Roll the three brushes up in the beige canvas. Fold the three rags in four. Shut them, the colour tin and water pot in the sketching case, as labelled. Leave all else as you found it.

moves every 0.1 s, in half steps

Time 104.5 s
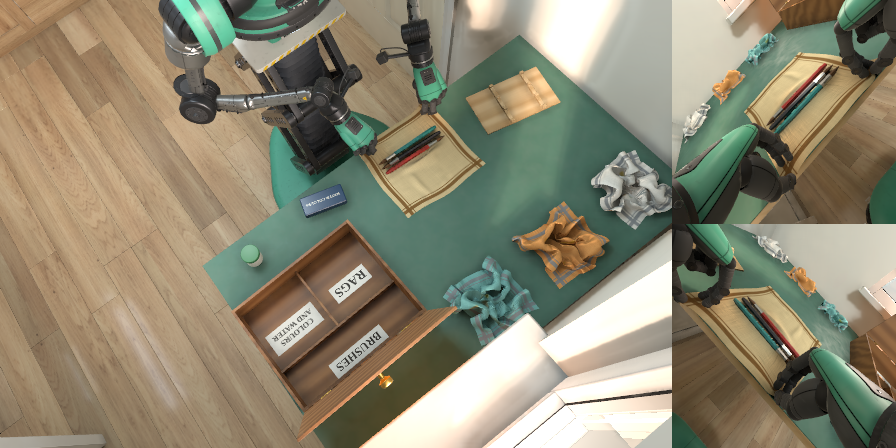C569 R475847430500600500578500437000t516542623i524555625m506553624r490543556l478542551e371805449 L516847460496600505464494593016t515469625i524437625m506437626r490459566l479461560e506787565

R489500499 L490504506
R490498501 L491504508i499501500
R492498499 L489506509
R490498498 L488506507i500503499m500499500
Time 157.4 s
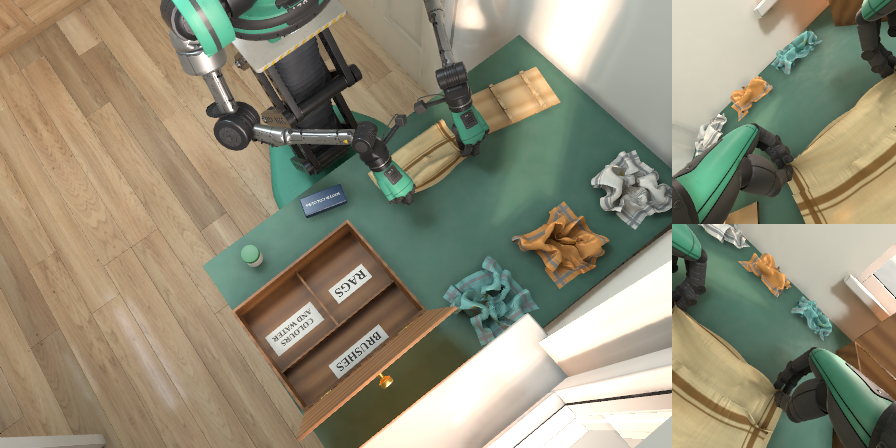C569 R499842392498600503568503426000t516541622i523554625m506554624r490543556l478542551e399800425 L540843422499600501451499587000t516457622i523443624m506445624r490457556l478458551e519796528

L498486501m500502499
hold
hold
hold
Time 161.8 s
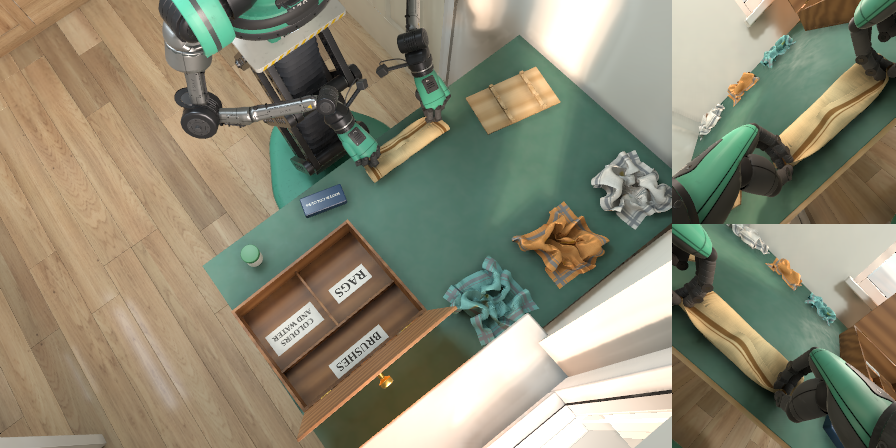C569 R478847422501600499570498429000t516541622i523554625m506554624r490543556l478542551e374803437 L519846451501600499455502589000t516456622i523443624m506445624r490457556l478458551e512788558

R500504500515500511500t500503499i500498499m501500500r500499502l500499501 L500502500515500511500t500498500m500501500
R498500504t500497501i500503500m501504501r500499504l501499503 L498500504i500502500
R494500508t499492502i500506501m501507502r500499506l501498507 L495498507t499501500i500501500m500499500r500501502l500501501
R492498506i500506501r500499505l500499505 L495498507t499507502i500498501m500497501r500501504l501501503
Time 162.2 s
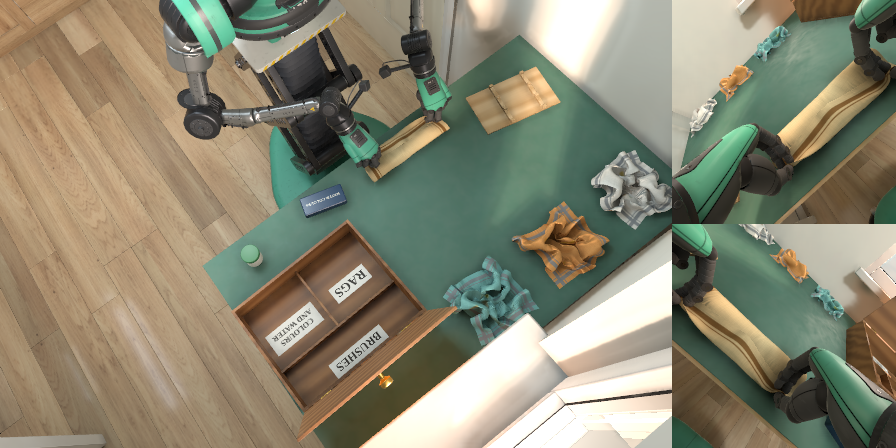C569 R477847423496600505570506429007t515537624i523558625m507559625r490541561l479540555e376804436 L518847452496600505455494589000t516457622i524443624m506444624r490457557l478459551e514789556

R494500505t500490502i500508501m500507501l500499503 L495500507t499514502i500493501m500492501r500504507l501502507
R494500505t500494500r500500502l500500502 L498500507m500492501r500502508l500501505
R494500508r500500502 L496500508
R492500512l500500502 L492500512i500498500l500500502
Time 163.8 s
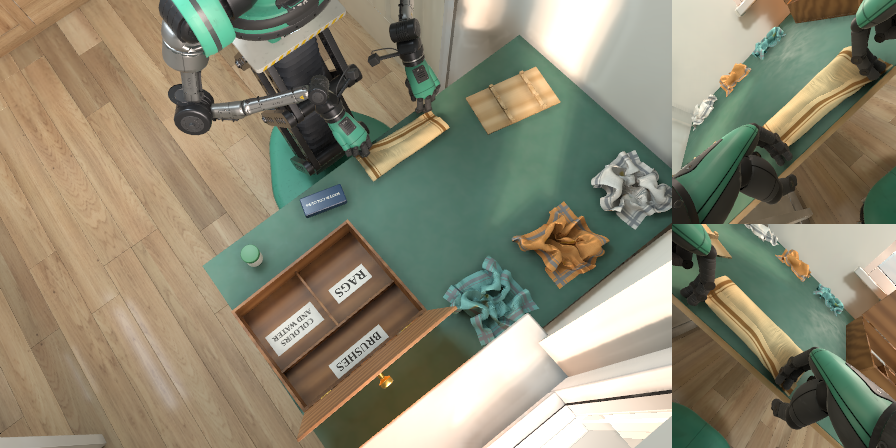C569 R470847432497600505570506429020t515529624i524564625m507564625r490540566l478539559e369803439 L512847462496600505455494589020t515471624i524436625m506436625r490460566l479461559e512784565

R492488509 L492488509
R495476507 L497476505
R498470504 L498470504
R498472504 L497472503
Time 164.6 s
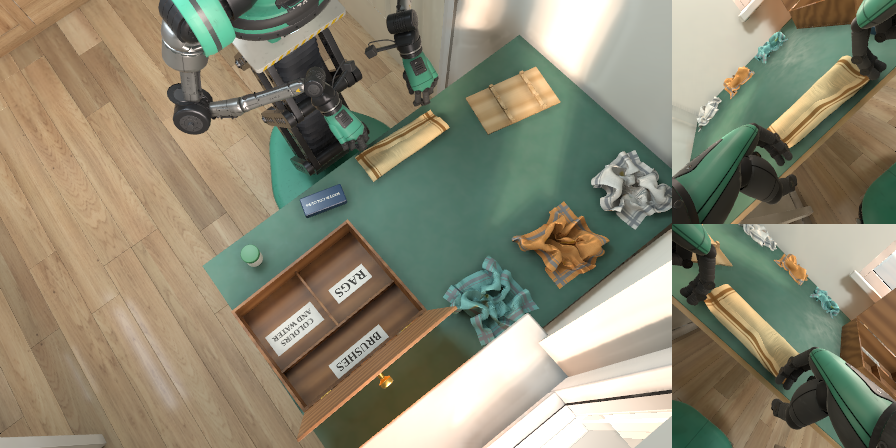C569 R469841433497600505570506429020t515529624i524564625m507564625r490540566l478539559e369803440 L511840463496600505455494589020t515471624i524436625m506436625r490460566l479461559e513781567

R512498495503494500500t500501500i499500500m500498499 L504498483501506502500
R522496489503486500500t501506499i499498500m500496499r500500498l501500499 L509496467503512503500t500499500
R530496486503484500500t500501500i499500500m500499500r499500500l501500500 L509496458501516504500i500501500m500501500
R530500486503484500500t500504499i500498499m500498499r500500499l500500499 L507498458500516503500i501500500m501500500
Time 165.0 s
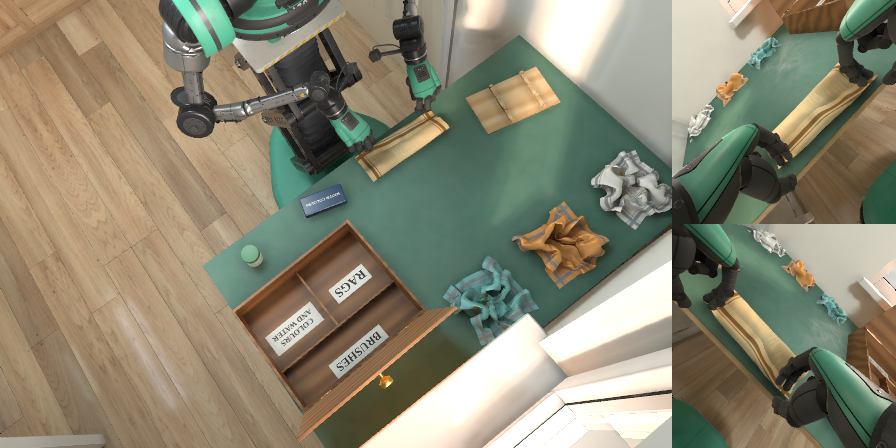C569 R473841431496600507576508435015t515532624i523563625m507562625r490540565l479539559e371803437 L512840457495600507463492592019t515470624i524436625m506436625r490460566l479461559e516783562

R529502488503484500500t500499500i500501500m500501500r500500501l500500501 L505502459500516503500t500495499i500502499m500502499r500500499
R529502491503484500500t500503500i500498500m500498500r500500499l500500499 L504504461501516502500t500499500i500501500m500501500r500500499
R529504494503484500500t500497501i500503501m500501501r500500501l500500501 L501506460501516502500t500497499i499502500m500502500
R527508495503486500500t500502500i500499500m500499500r500501500 L501508463500514503500t500494498i499503499m500503499r500500498l500500498
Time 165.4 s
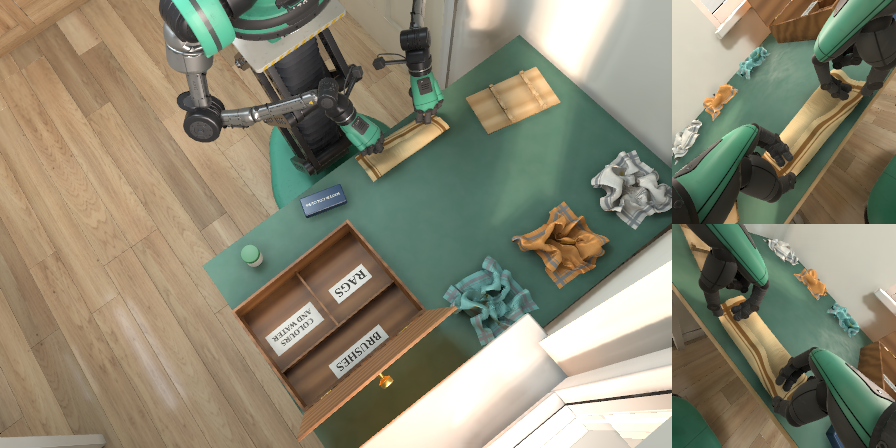C569 R479842430494600508583509445015t515533624i523563625m507561625r490540565l478539559e377803434 L512841449495600508474491596014t516467624i523438625m506438625r490460566l479461559e519787554

R517512499502490499500t500498500m500501500r500500501 L501512476500508503500t499501500i500501500m500501500r500500501l500500501
R507516499t500499500i500499500 L501516492i500499500m500499500r500500501
R498518501 L500516500
R498518501 L498516501t500502501
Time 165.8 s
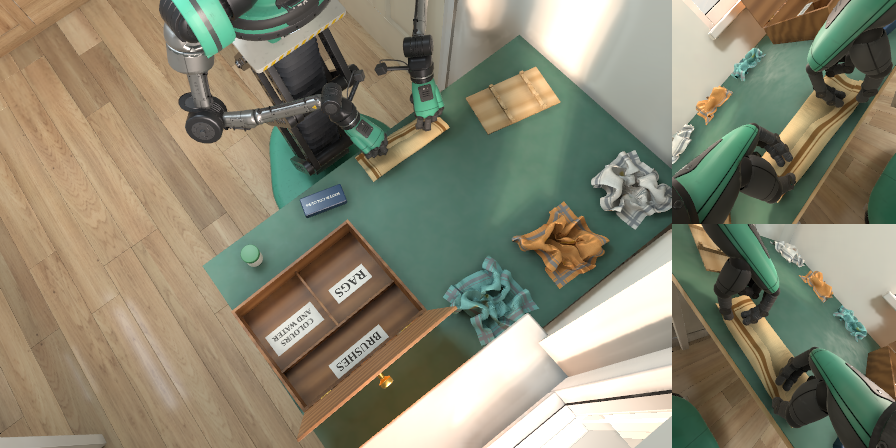C569 R481845430495599508584509447016t515532624i523563625m507562625r490540566l478539560e378803433 L512844447494599508476491597015t515468624i523438625m506438625r490460566l479461560e519789551

R500518500 L498518501
R500518500 L498518501
R498510501 L498510504
R497504505 L495508509m500498502
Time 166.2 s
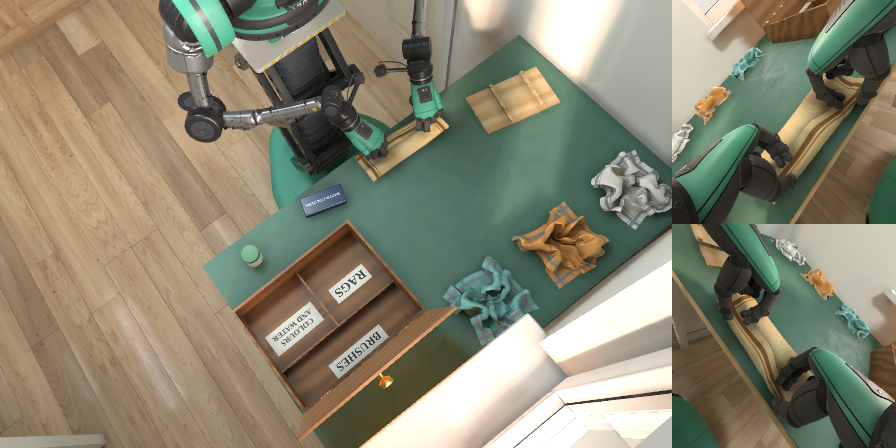C569 R480848430495600508584509447016t515532624i523563625m507562625r490540566l478539560e377803434 L512846447494600507476491597015t515469624i523438625m506440624r490460566l479461560e518789551

R495502507 L495508512
R495502507 L495506512m500497503
R495502507m500501501 L493506514m500497502
R495502507i501499501 L492508512
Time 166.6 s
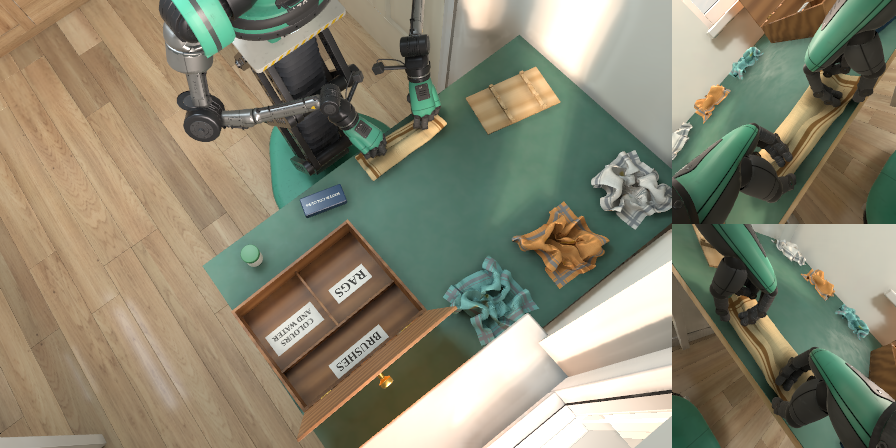C569 R480848431495600508584509447016t515532624i523563625m506562625r490540566l478539560e376803434 L511847449494600507476491597016t515469625i523438625m506438626r490460566l479461560e517788553

R494502508 L492504509m500498501
R494502508 L493502511m500498500
R494504508 L492502512
R494504508i500499499 L492502512
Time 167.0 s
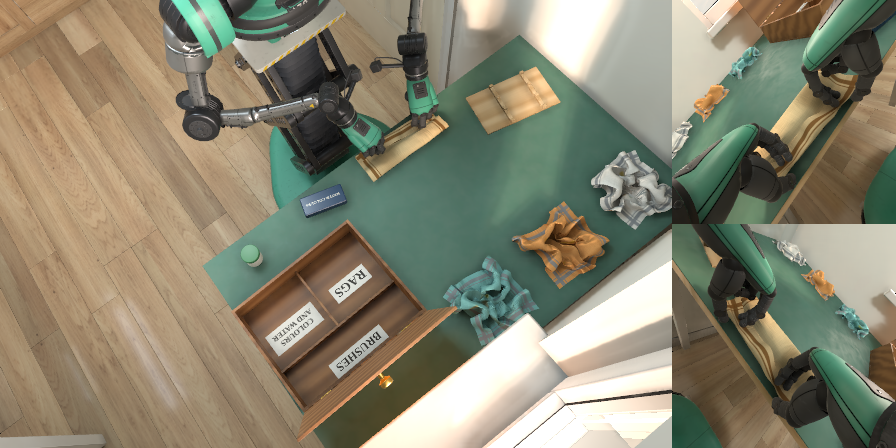C569 R479848432495600508584508447016t515532624i524562626m506563626r490540566l478539560e376803435 L509847451494600508476491597017t515469625i523438625m506436626r490460566l479461560e517788555

R494504508m499499500 L492502512
R494504508 L492502512m500501500
R494504508 L492502512
Ri499501500m500499500 L493502511m500502500
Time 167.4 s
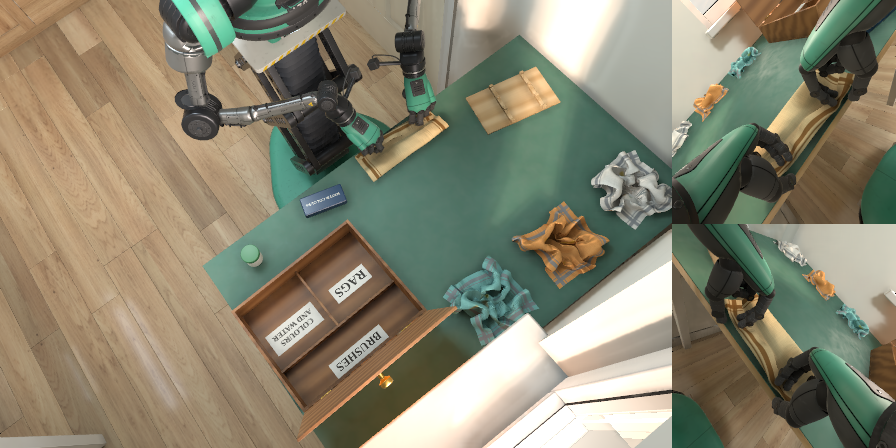C569 R478848434495600508584508447015t515532624i524562625m506563625r490540566l478539560e375803436 L508847453494600508476491597017t515469625i523437625m506436625r490460566l479461560e517787557

R495502504
Rm501499500
Lm500501500
hold
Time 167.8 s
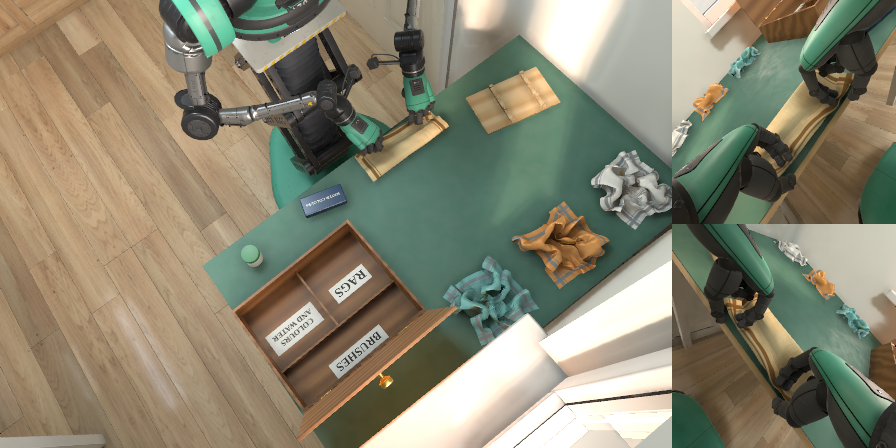C569 R478848434495600508584509447016t515532624i523563625m506562625r490540566l478539560e374803436 L507847453494600508476491597016t515469625i523437625m506437625r490460566l479461560e516787557

Lm500501500
Li501501501
R497502503 L497500505
R495502507i501499500 L495502509
R492502509 L492502512
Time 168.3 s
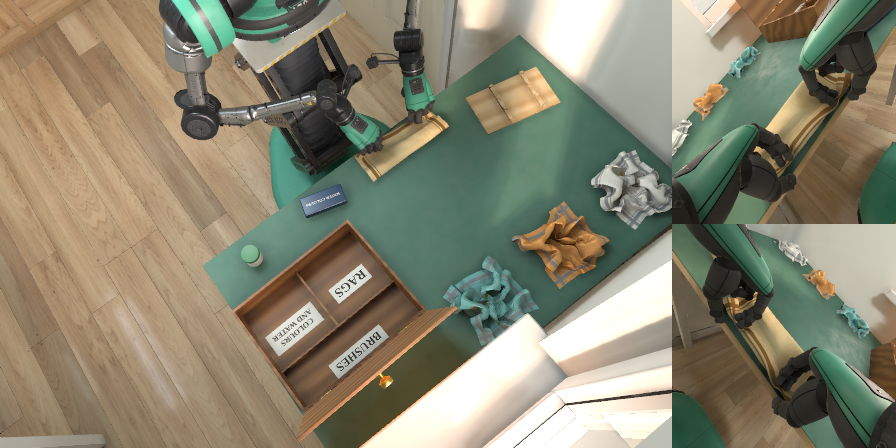C569 R477848434495600508584509447016t515532624i523563625m506562625r490540566l478539560e374803436 L507847454494600508476491597016t515469625i524437626m506438625r490460566l479461560e516786558

R492504509i501498500 L490502513
R492504509i500498500 L490502513i499502499
R493504511 L490504513
R492504512i499497499m500501500 L492502512i499503499
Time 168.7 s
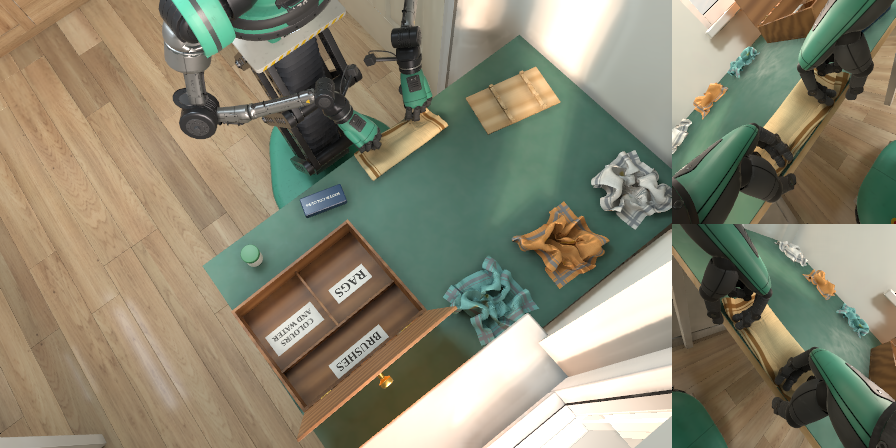C569 R476848436495600508584508447016t515532624i524563626m507562625r490540566l478539560e373803437 L505847456494600508476491597016t515469625i524436626m506438625r490460566l479461560e516785560

R491504511e496498498 L490502513i500503499m500499500
R492504509e495498497 L490502513
R492502509 L492502512i500503499
R492502512i500501500 L492502512i500501500
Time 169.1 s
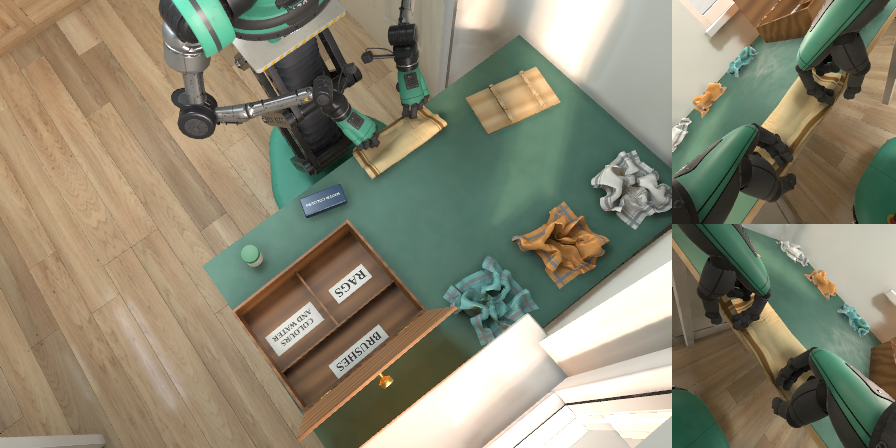C569 R475848438495600508584509447015t515532624i524561625m506563625r490540566l478539560e372803437 L504847459494599508476491597015t515469625i524439625m506437625r490460566l479461560e515784562

R490500513m500500501 L489500515i500499500
R489498515 L487500516
R489498515m500499500 L489498515
R490490513 L492490512
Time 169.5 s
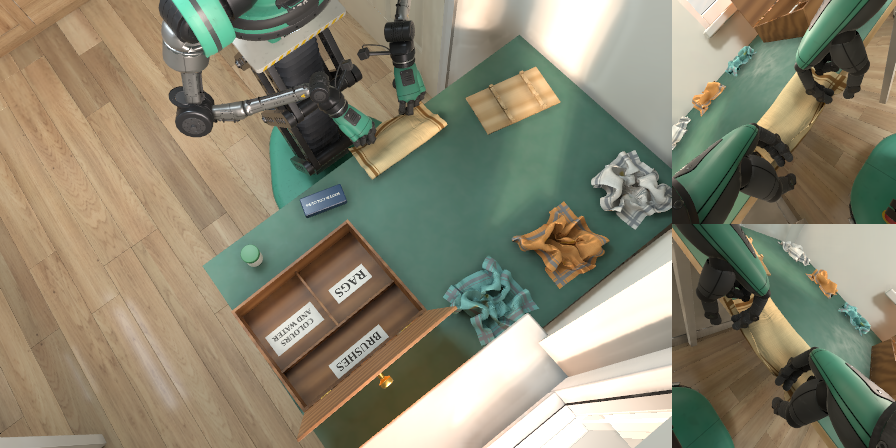C569 R473848440495600508584509447016t515531624i524562625m507563626r490540566l478539560e370803438 L502847461494599508476491597016t515469625i524438625m506437625r490460566l479461560e515783564

R494476508 L494476508
R497464505 L495468504500502500500e515484503
R497462503 L497466503
R500472503 L498476501
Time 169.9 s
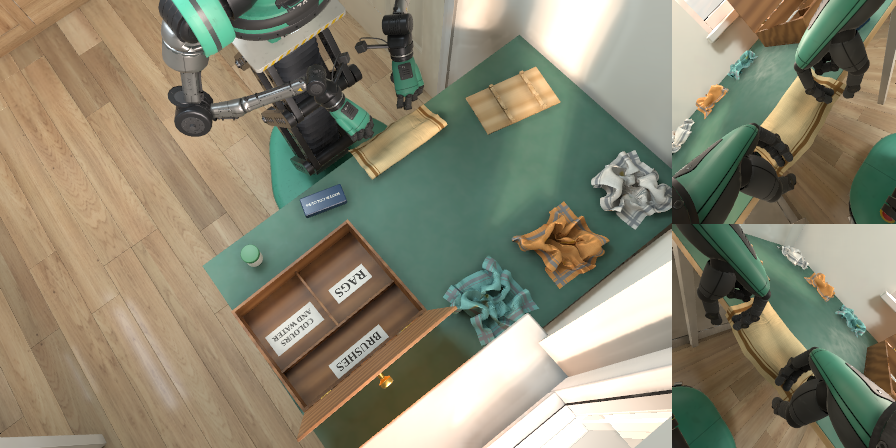C569 R472843442495600508584509447015t515531624i524562625m506562625r490540566l478539560e370802438 L501842463494599508476491597016t515469625i524438625m506437625r490460566l479461560e517779565

hold
hold
hold
L500498500
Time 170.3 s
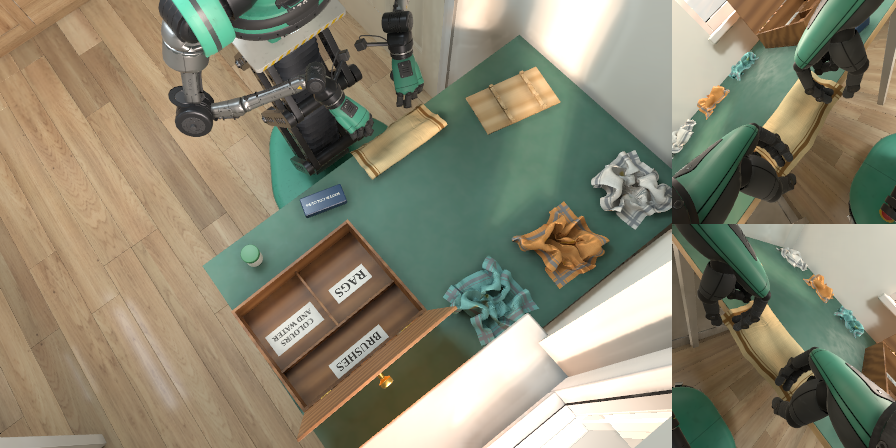C569 R472840442495600508584509447015t515531624i524562625m506562625r490540566l478539560e370803438 L500840463494599508476491597016t515469625i524438625m506437625r490460566l479461560e517779565

hold
hold
hold
hold
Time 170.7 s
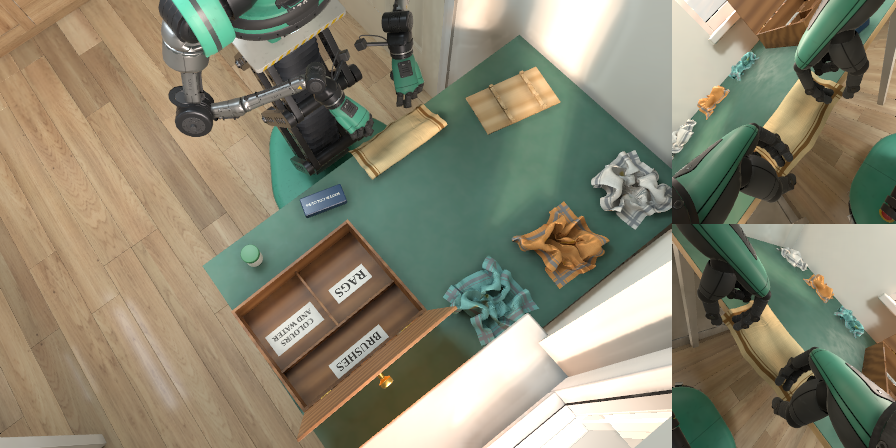C569 R472840442495600508584509447015t515531624i524562625m506562625r490540566l478539560e370803438 L500840463494599508476491597016t515469625i524438625m506437625r490460566l479461560e517779565

R494486487499492496500 L502492490499496498500
R488474473498484491500 L505486481499492498500
R486470465497478487500 L507482474499490498500
R489474462497478487500 L505486472499490498500
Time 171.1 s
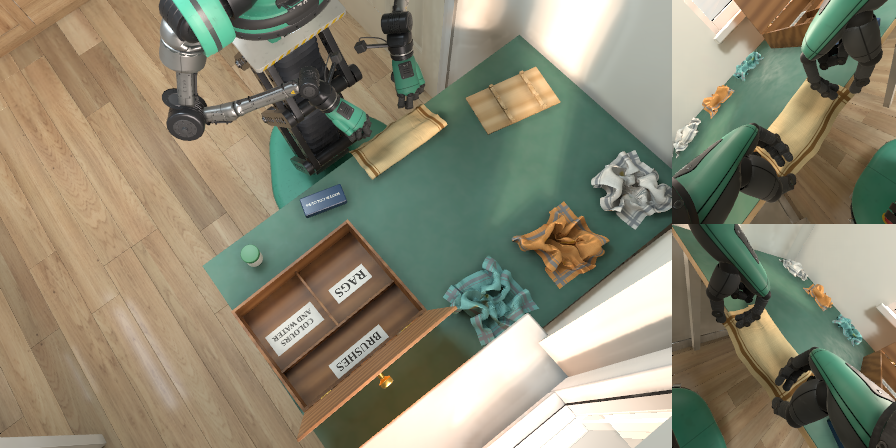C569 R470836438499600507589504455015t515531624i524562625m506562625r490540566l478539560e365799433 L501838460494600507472492596016t515469625i524438625m506437625r490460566l479461560e516782563

R489478459498478488500 L504488471499490498500
R491480458498478488500 L504490471499490498500
R490484456497478487500 L504490471497490497500
R491486455497478487500 L503492469497490497500
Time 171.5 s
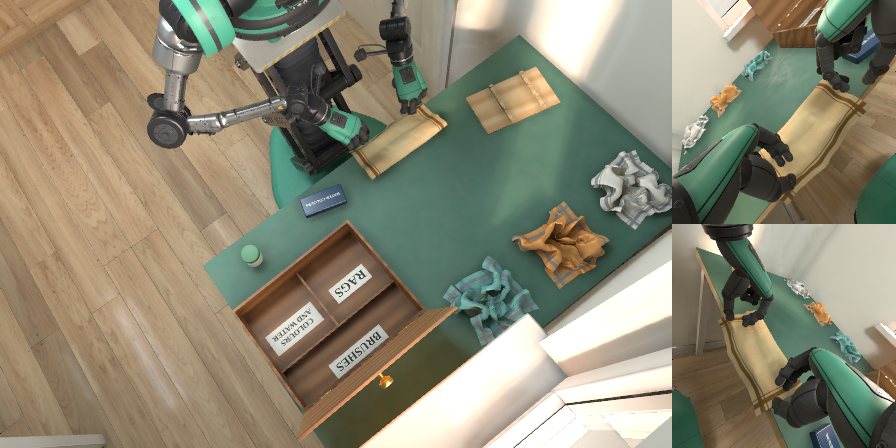C569 R468832429507600505595495470015t515531624i524562625m506562625r490540566l478539560e357792424 L502836454495600506465493593016t515469625i524438625m506437625r490460566l479461560e513788558

R491490455497478487500 L503494469497490497500
R493492454498480488500 L503496469499490498500
R493494454498480488500 L503496469499490498500
R496496454498478488500 L503496469499490498500
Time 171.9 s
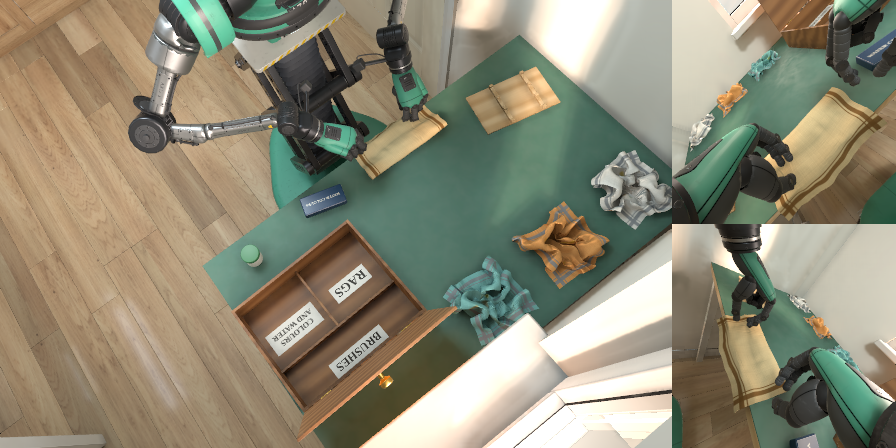C569 R467831420515599505598486484015t515531624i524562625m506562625r490540566l478539560e352783416 L503835447496600504459495591016t515469625i524438625m506437625r490460566l479461560e510794551

R494498453497478487500 L503498469497490497500
R496500454497478487500 L502498467496490498500
R496504454498478488500 L502500467499490498500
R496506454498478488500 L501500470499490498500
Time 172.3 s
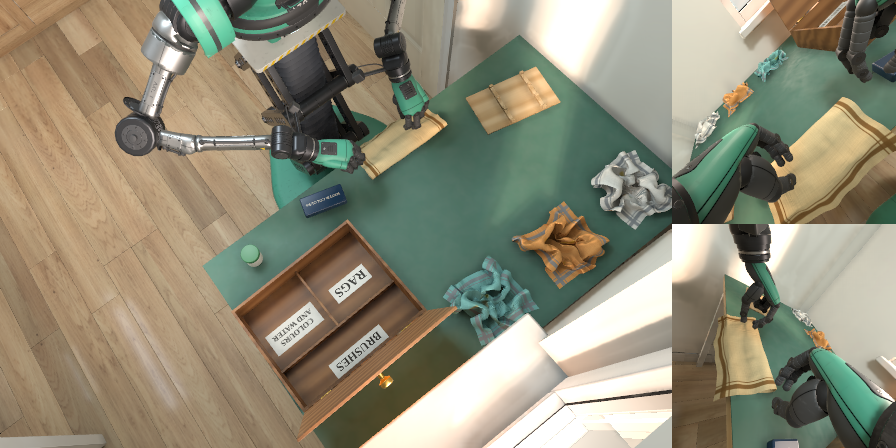C569 R466831411522597506597477500015t515531624i524562625m506562625r490540566l478539560e350774409 L503834441497600502452497588016t515469625i524438625m506437625r490460566l479461560e507798545

R494508453498480488500 L501502470497490497500
R496510454498480488500 L501504470497490497500
R497514456497478487500 L500506469497492497500
R498516457497478487500 L500508469499492498500
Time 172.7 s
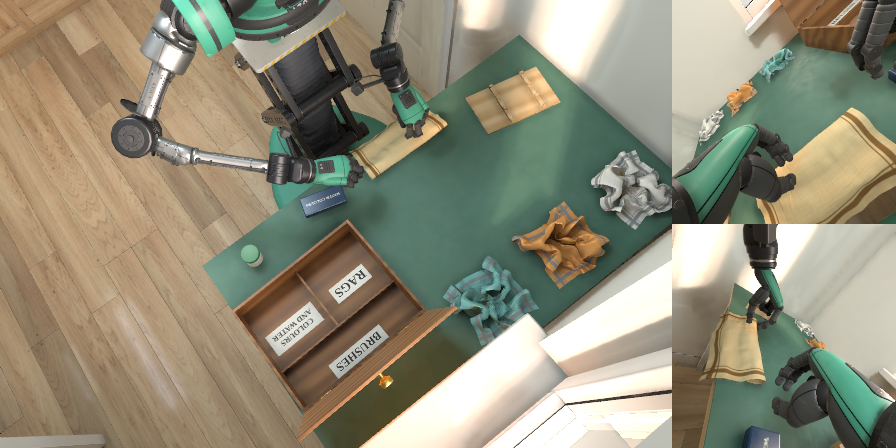C569 R466833401530595508594469515015t515531624i524562625m506562625r490540566l478539560e351770406 L504835434499600501446499584016t515469625i524438625m506437625r490460566l479461560e504801538

R498522460497478487500 L500512472499490498500
R500524466498480488500 L501514476499490498500
R501518479498486491500 L501510486
L501504494497498500500
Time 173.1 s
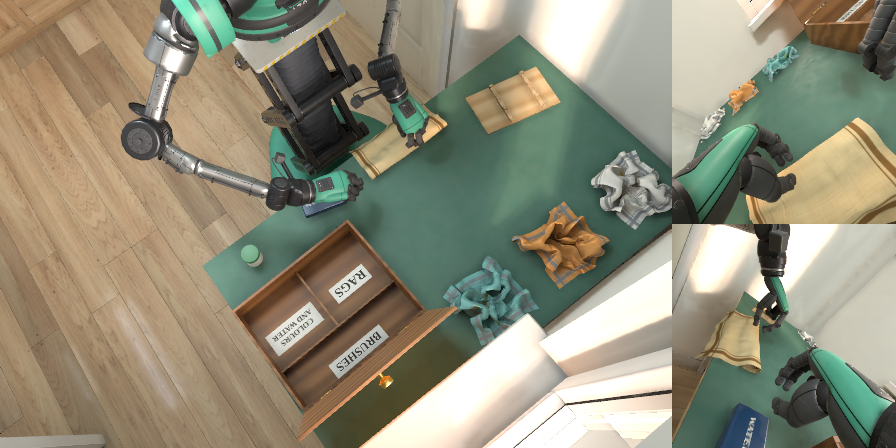C569 R466837394536593511588462527015t515531624i524562625m506562625r490540566l478539560e354775407 L504838429500600501441500581016t515469625i524438625m506437625r490460566l479461560e501803533

hold
hold
hold
hold
Lt500501500i500497501m500501500
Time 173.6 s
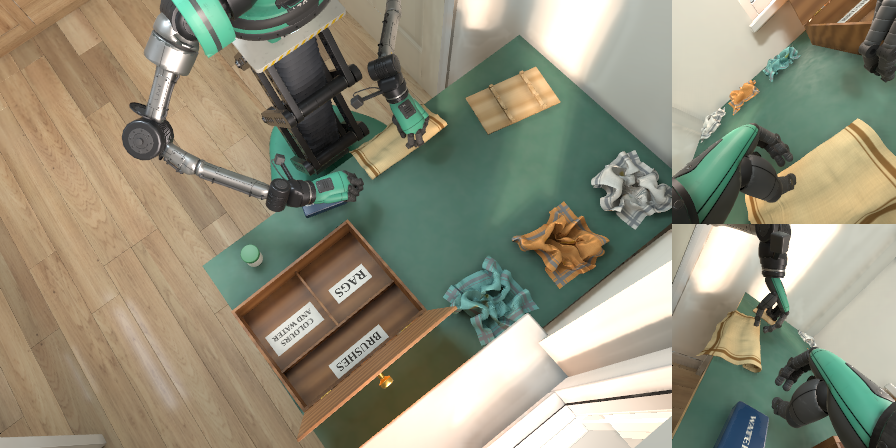C569 R466837394536593511588462528015t515531624i524562625m506562625r490540566l478539560e354776407 L504838429500600499441500581016t515469625i524438625m506437625r490460566l479461560e501803533

Lt500510502i499487503m499508494
Lt500523502i499472503m499518476
Lt500537500i494468500m500518461
Lt501531498i494473497m501511461
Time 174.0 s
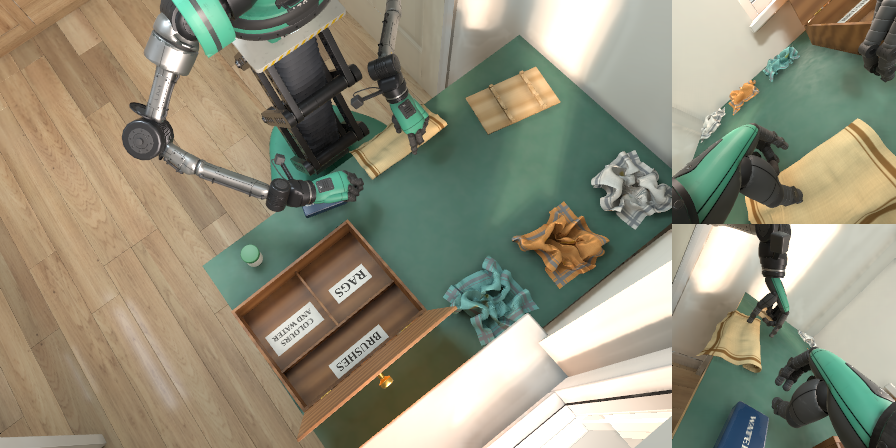C569 R466837394536593511588462528015t515531624i524562625m506562625r490540566l478539560e354776407 L504838429500600499441500581041t515489627i522412628m505455602r490460566l479461560e501803533

Lt501520497i495482495m501502473
Lt500511498i496490497
Lm500499495
hold
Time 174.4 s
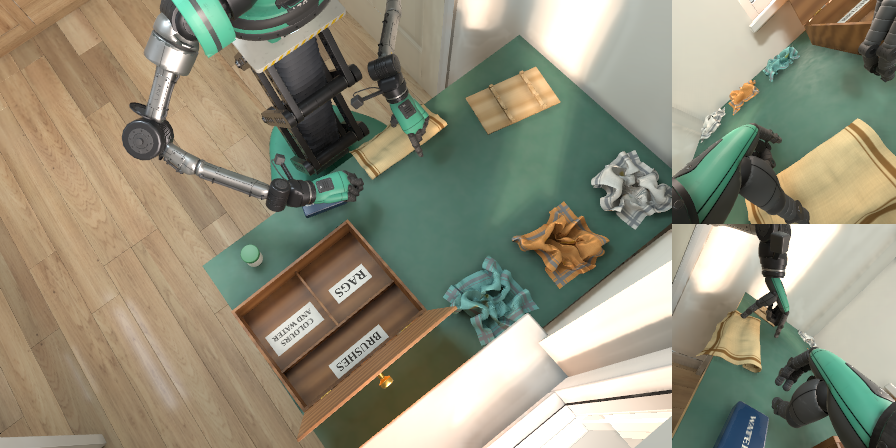C569 R466837394536593511588462528015t515531624i524562625m506562625r490540566l478539560e354776407 L504838429500600499441500581071t515511623i516395624m506456575r490460566l479461560e501803533

Lm500500499
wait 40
L498504501t500496501i500504501
L498510501t500492502i500508502
L498512501t500492502
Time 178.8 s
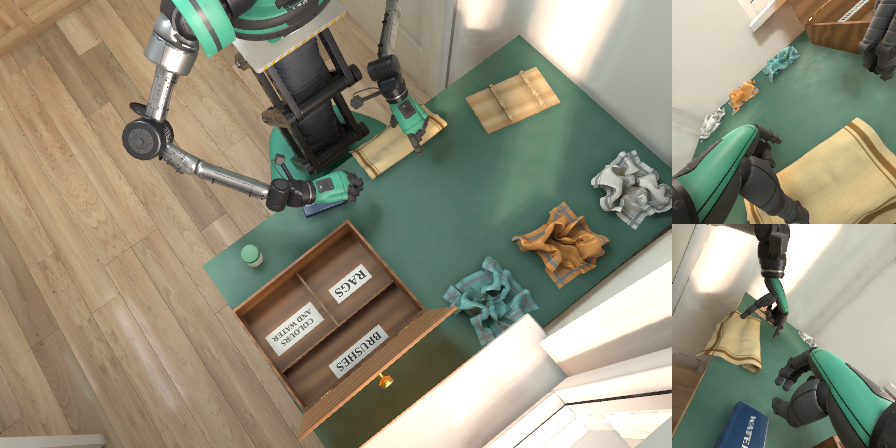C569 R466837394536593511588462528015t515531624i524562625m506562625r490540566l478539560e354776407 L503838429500600499441500581069t515510623i515397624m506457574r490460566l479461560e501803534

L501512502t500489502i500509502m500500498r500500498l500500498
L501512502t500495500i500505500m500499500r499500500l500501500
L500512500t500495500i500506500m500500501r499500500
L500512500t500497499i500503499m500500501r500500501l500500501
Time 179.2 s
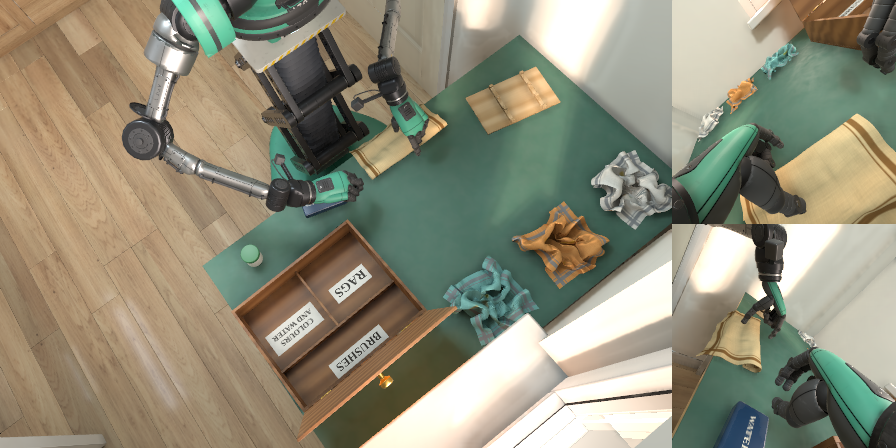C569 R466837394536593511588462528015t515531624i524562625m506562625r490540566l478539560e354776407 L504841429500600499441500581053t515500625i515407626m506456574r490460566l478461559e501803534

L500512500t500497499i500503499
L500512500t500497498i500504496
L500510500t500496495i500505493
L500510500t500495493i500505492
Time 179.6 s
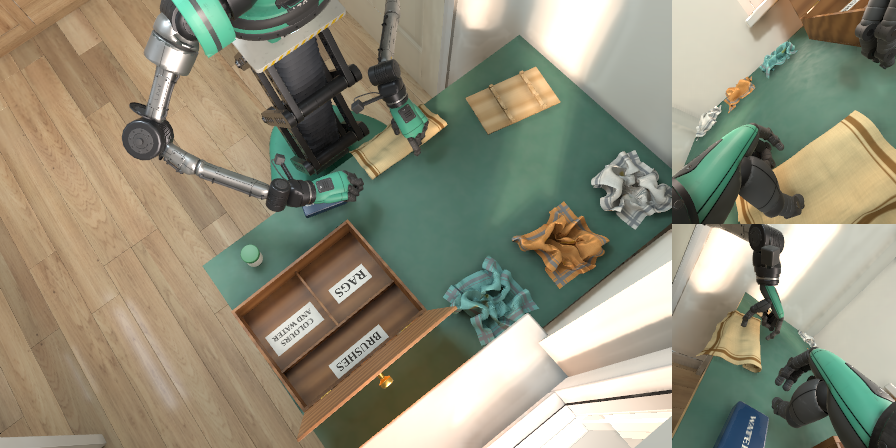C569 R466837394536593511588462528015t515531624i524562625m506562625r490540566l478539560e354776407 L504844429500600499441500581045t515495623i516413622m506456574r490460566l478461560e500803534

L500512500t500494490i500504492
L500512500t500495491i500504492
L500510500t500495491i500504492
L500506500t500497496i500502498
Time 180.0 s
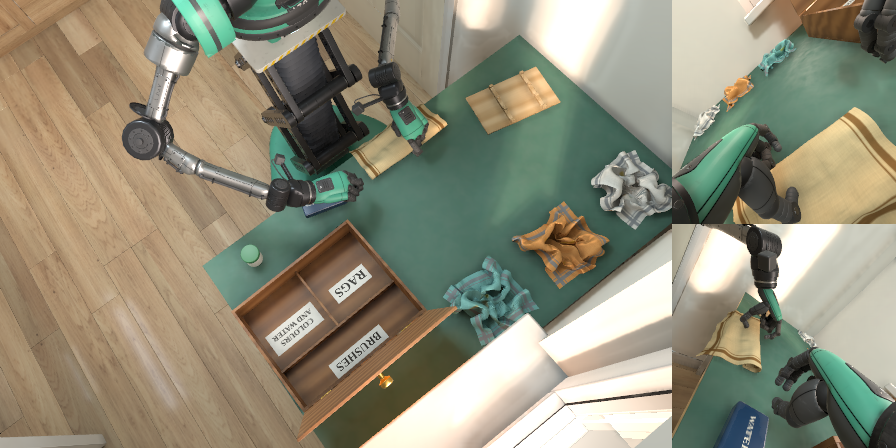C569 R466837394536593511588462528015t515531624i524562625m506562625r490540566l478539560e354776407 L504846429500600499441500581035t516488611i516419611m506456574r490460566l478461560e500804535

Lt500495498i500503500m500500499r500500499l501500499
Lt500498498i500502498m500500499r500499500l501500500
Lt500499501i500502499r500500499
Lt500498501i500503499m500500498r500500498l500500498
Lt500500499i500499500m500500501r500501500l500501500
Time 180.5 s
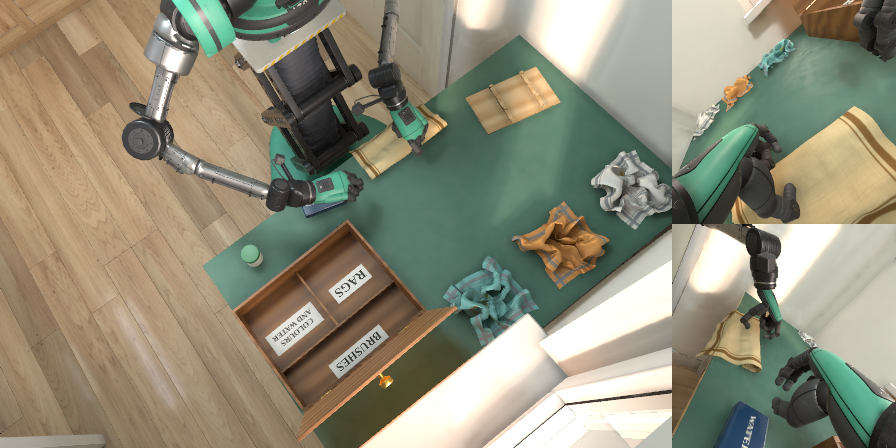C569 R466837394536593511588462528015t515531624i524562625m506562625r490540566l478539560e354776407 L504847429500600499441500581030t515484610i516422610m506456573r490460565l479461559e500804535

Lt500497498i500502499m500500499r500500499l500500499
Lt501495497i501504498m500500497r500500497l500500498
L501502502m500500497r500500497l501500497
L501508502t500503499i500497499m500500502r500500502l500500502
L500514500r500500502l500500502
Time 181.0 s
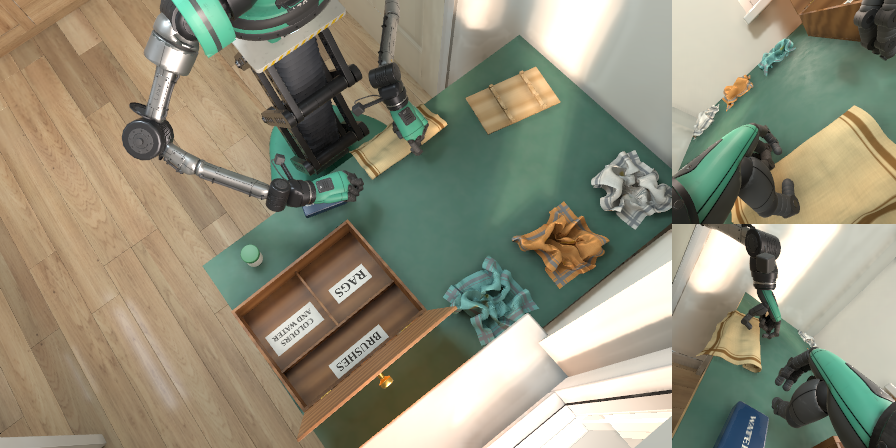C569 R466837394536593511588462528015t515531624i524562625m506562625r490540566l478539560e354776407 L504847429500600499441500581024t516480607i517426608m506456571r490460563l479461557e500804535

L498516501r500499503l500500503
L498516501
L500514500
L500510500
